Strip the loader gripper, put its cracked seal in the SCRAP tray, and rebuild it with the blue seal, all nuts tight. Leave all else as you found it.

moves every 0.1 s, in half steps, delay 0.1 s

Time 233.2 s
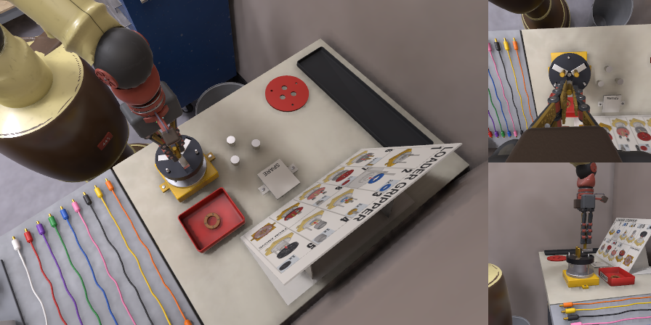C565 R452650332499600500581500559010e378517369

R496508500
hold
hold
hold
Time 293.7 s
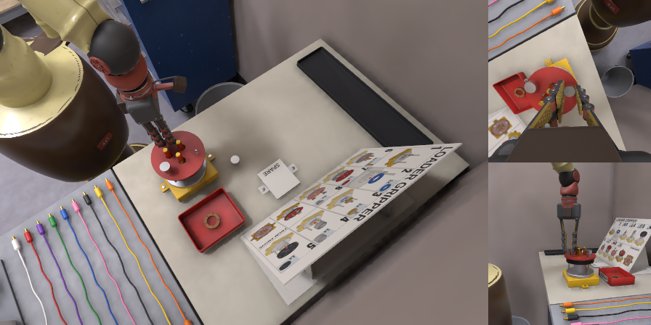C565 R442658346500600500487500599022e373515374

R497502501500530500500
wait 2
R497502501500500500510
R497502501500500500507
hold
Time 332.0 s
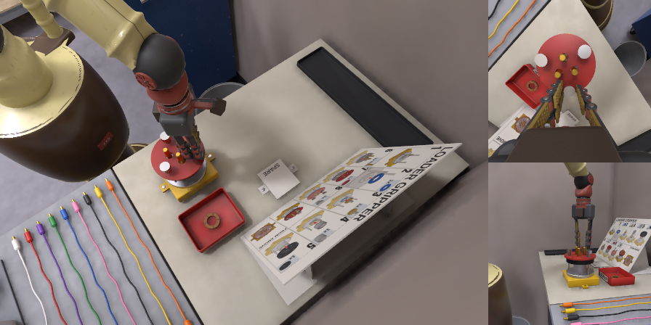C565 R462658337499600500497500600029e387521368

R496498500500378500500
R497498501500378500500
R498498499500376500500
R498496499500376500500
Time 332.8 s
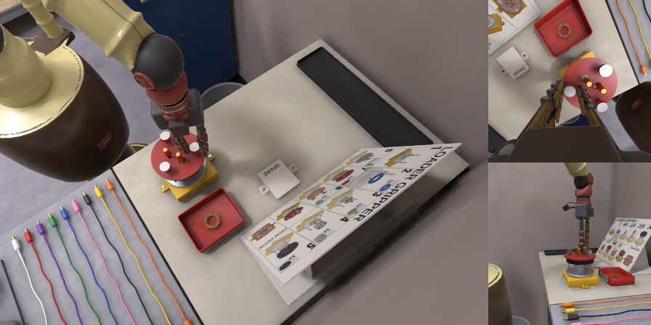C565 R461658337500600500402500478029e387521369

R498498499498376499500
R496496498499376502500
R496496498499376502500
R498496499500376500500
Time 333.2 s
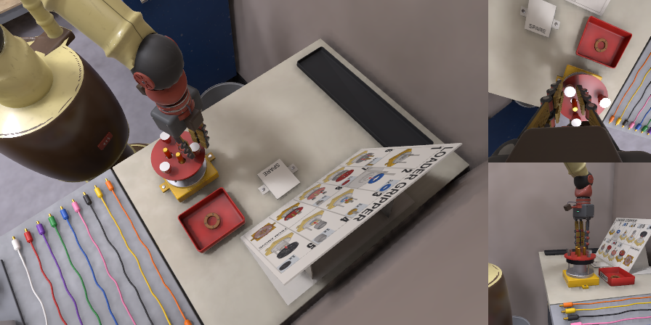C565 R461657337500600500456500410029e386521369

R497498501500378500500
R496496498498378499500
R496498498498376499500
R496496498499376502500
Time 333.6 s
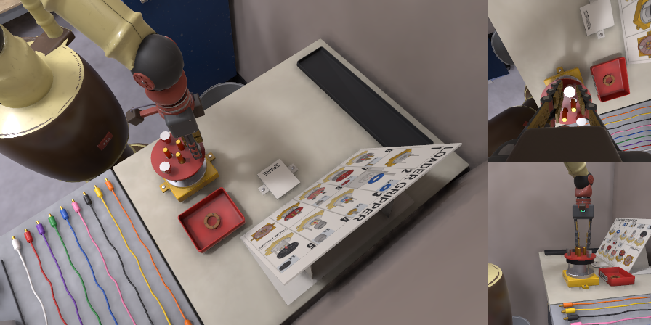C565 R461658337500600500542500409029e386521369

R498496499499376502500
R498496499500376500500
R497498501500378500500
R496498500500404500471
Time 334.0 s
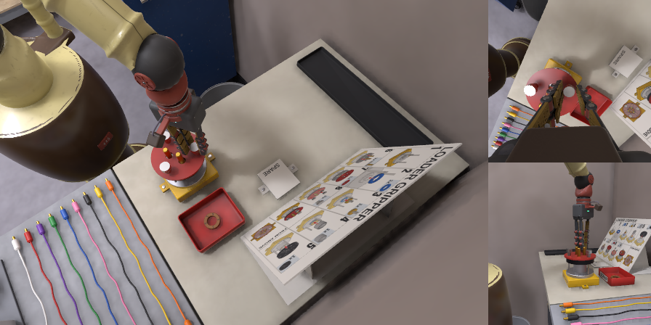C565 R461658337500600500597500476029e387521368

R498496499498450499500
R496496498
hold
hold
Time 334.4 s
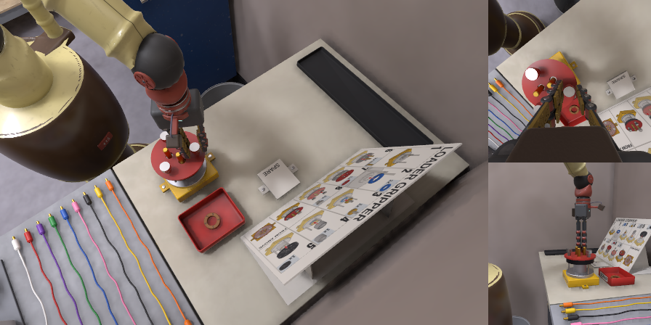C565 R461658337500600500600500509026e386521369

hold
hold
hold
hold
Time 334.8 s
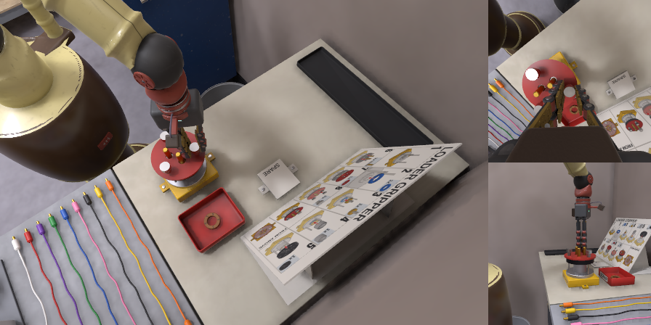C565 R461658337500600500600500509023e386521369

hold
R498496499500526500500
R498498499502574501500
R498498499503608499500
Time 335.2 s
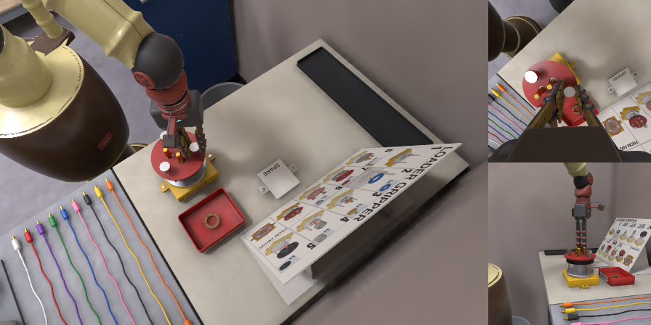C565 R461658337500600500600500495022e386521369

R498498499501622498500
R498496499501624498500
R498498499501624498500
R498498499501622498500
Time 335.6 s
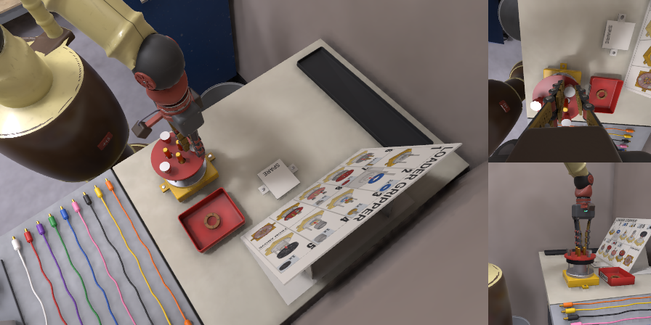C565 R461658337499600500561500420022e387521369

R498498499501624498500
R497498501501624498500
R497498501502624496500
R497498501500624496500
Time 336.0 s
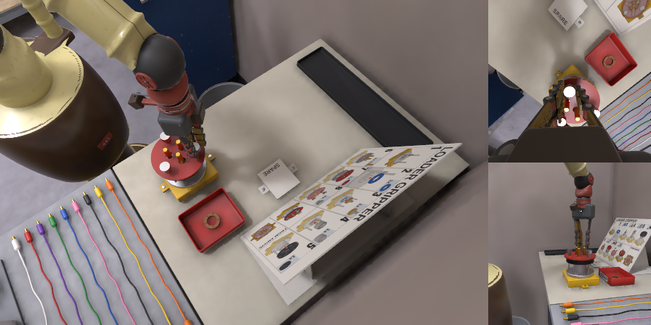C565 R461658337499600500476500403022e387521368

R497498501501624498500
R497496501501622498500
R497498501501622498500
R499498502501624498500
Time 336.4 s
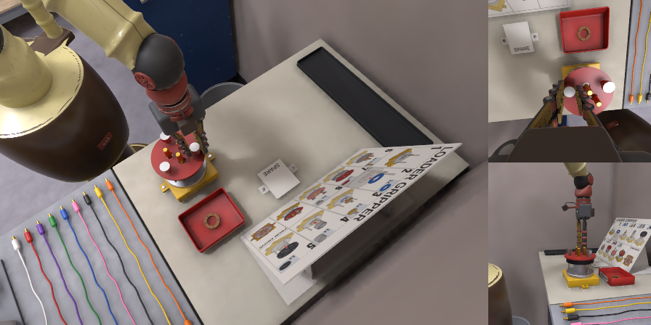C565 R461658337499600500410499457022e387521369

R499498502501624498500
R500498500502624496500
R500496500502624496500
R500496500499624497500
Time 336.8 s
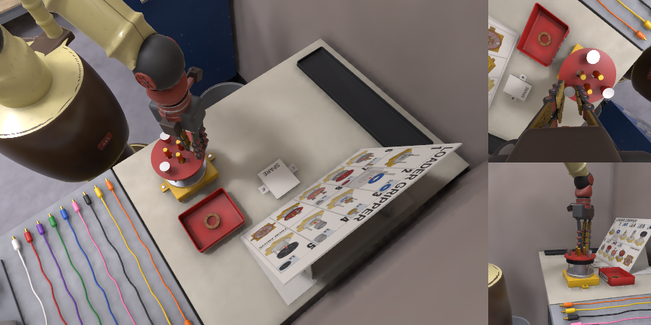C565 R461658337499600500410499543022e387521368

R500496500499624497500
R500496500499624497500
R500496500499624497500
R500496500499596497500
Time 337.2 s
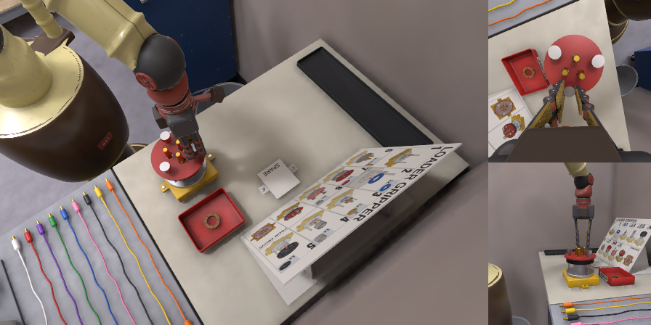C565 R461658337499600500477500597022e387522368

R500496500499550497500
hold
hold
hold
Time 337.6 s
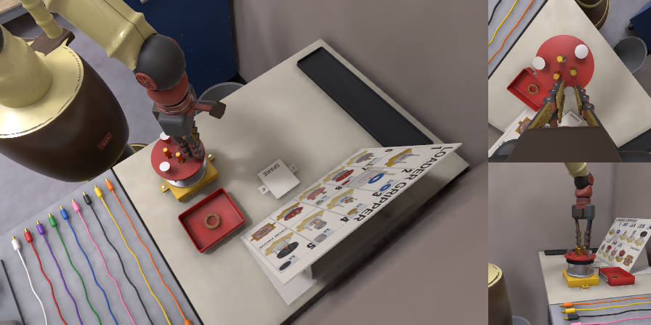C565 R461658337499600500511500599022e387522368

R498496499499498497510
R498496499499498497507
hold
hold
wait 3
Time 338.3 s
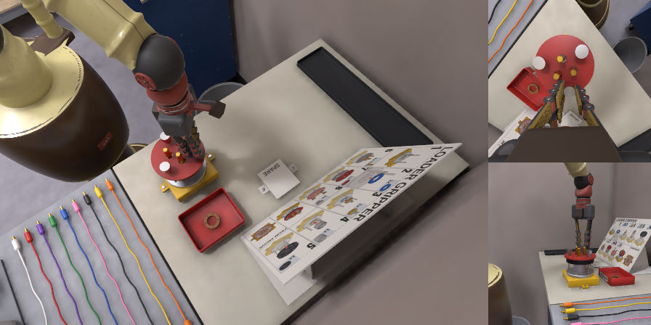C565 R461658337499600500510500600022e387521368

R498496499
hold
hold
R496498498500474500500
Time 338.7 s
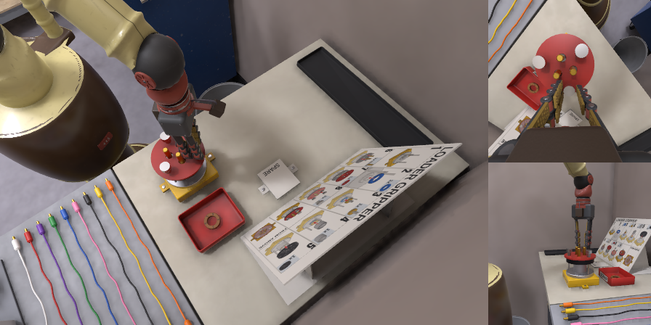C565 R462658337500600500510500600029e387521369

R496498498500426500500
R498498499500390500500
R498496499500378500500
R496496498500378500500
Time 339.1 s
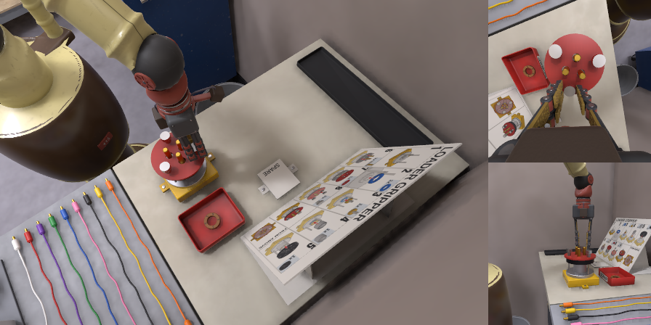C565 R462658337500600500455500589029e387521369

R496496498500378500500
R496496500499376502500
R497496501497376501500
R498498499500376500500
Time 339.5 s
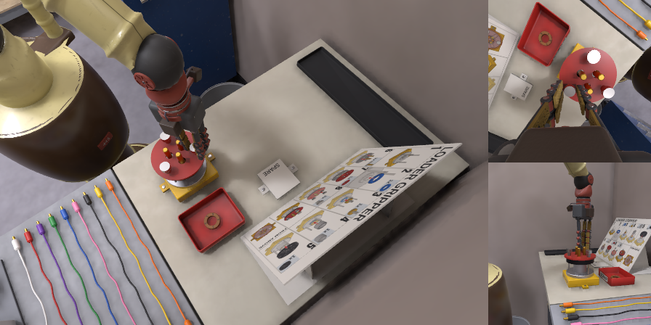C565 R461658337500600500402500522029e387521369

R496498498500376500500
R497498497500376500500
R498496499500378500500
R498496499499378502500
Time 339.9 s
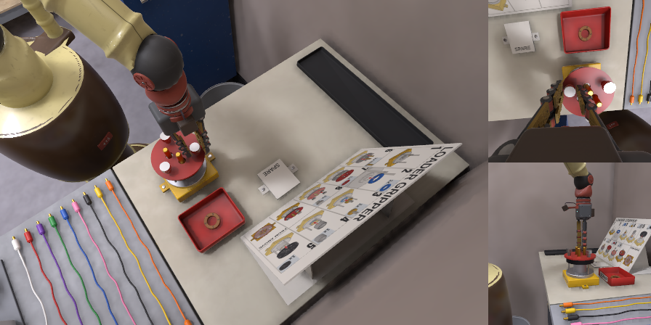C565 R461658337500600500422500438029e386521368

R498496499497376501500
R496498500500376500500
R496496500500376500500
R496496498500376500500
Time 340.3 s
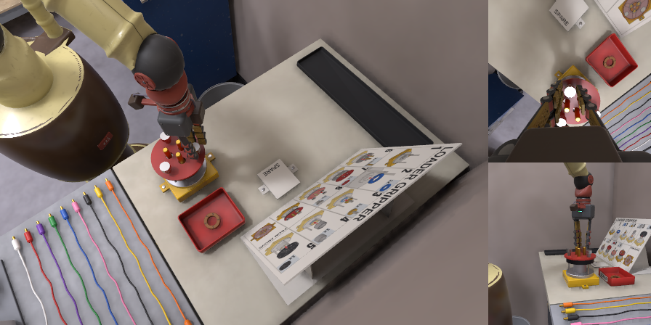C565 R461658337500600500499500400029e387521369

R498496499498376499500
R498498499498378499500
R498498499499378502500
R496496498499376502500
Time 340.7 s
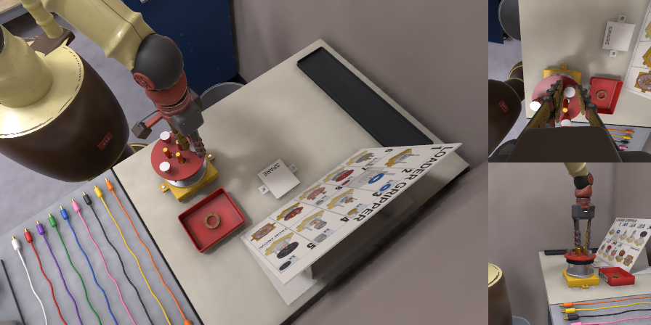C565 R461658337500600500577500436029e386521369

R498496499500376500500
R496496500500404500471
R496498500500450500500
hold
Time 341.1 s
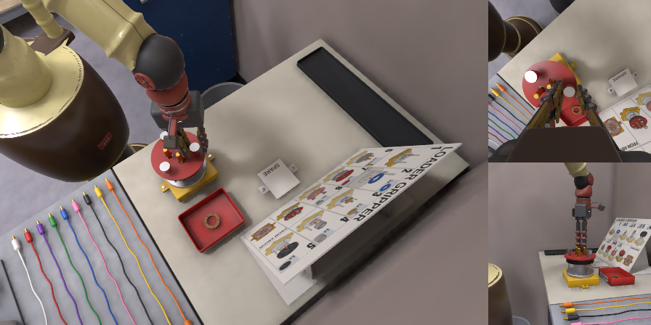C565 R461658337499600500600501507029e387521368

hold
hold
hold
hold
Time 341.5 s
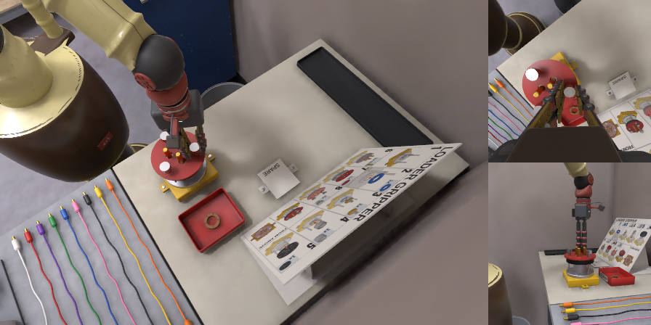C565 R461658337499600500600501509023e387521368

hold
hold
hold
R498496499500528500500
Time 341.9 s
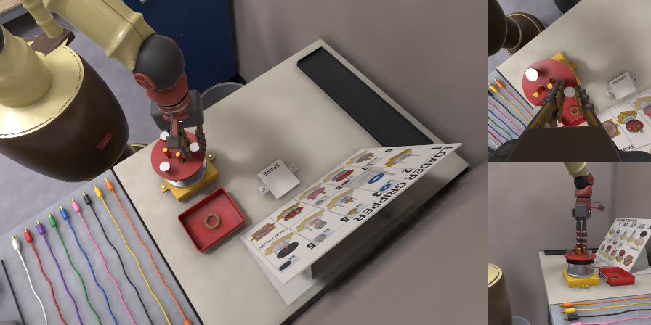C565 R461658337499600500600500509022e387521368

R498496499501574498500
R498496499501608498500
R498496499501622498500
R498496499501624498500
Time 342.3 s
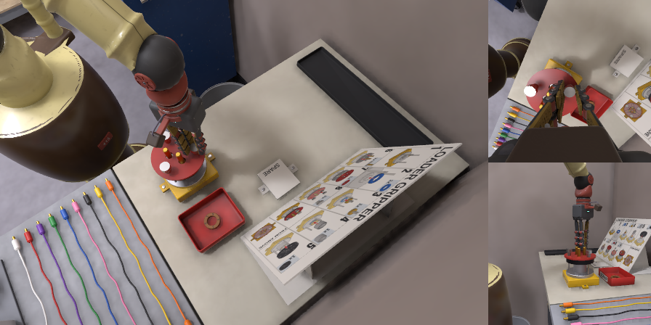C565 R461658337500600500589501455022e387521368

R498496499501624498500
R498496499501624498500
R498496499501624498500
R498496499501624498500
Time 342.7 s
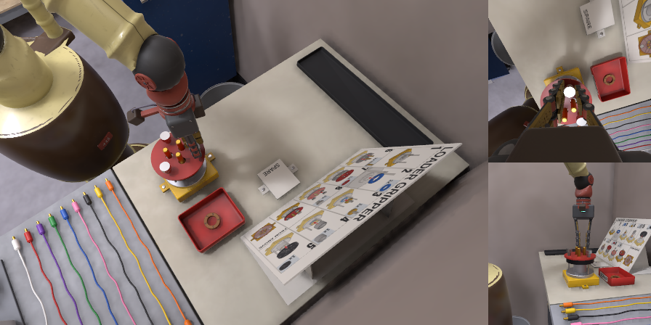C565 R461658337499600500520500402022e387521368

R498496499501624498500
R497496501501622498500
R497496501501622498500
R497496501501624498500
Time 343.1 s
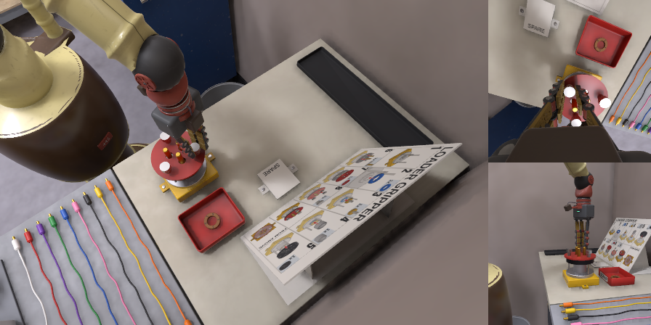C565 R461658337499600500437500422022e387521368

R497496501501624498500
R497496501501624498500
R497496501501624498500
R499496502499624497500
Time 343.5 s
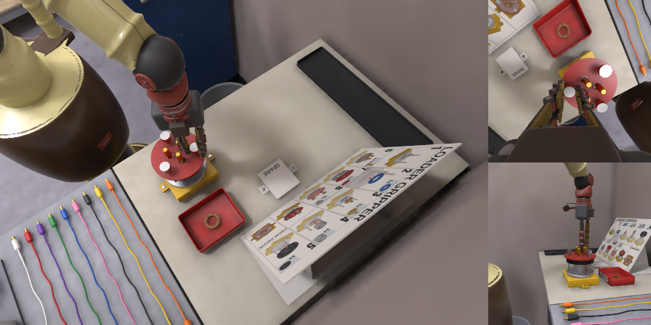C565 R461658337499600500400499500022e387521368

R499496502499624497500
R500496500501624498500
R500496500502626496500
R498496499501626498500
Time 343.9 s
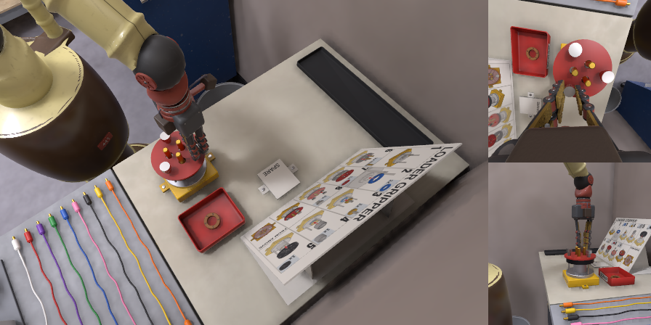C565 R461658337499600500436499577022e387522368

R498496499501626498500
R498496499501600498500
R498496499500554500500
hold
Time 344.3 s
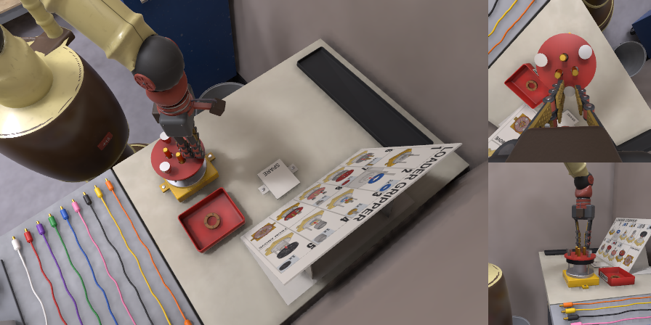C565 R461658337500600500507500600023e387521368

hold
R498496499
R498496499499500497510
R498496499499500497508
hold
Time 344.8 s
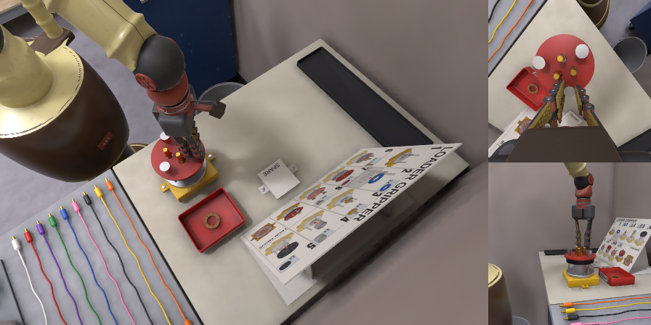C565 R461658337499600500510500600022e387522368

hold
hold
hold
hold
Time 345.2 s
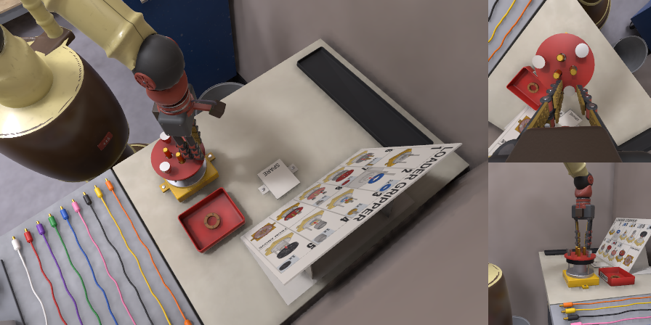C565 R462658337500600500510500600030e387521369

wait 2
R496480498
R496464498
R496454498
R495456502500500500540
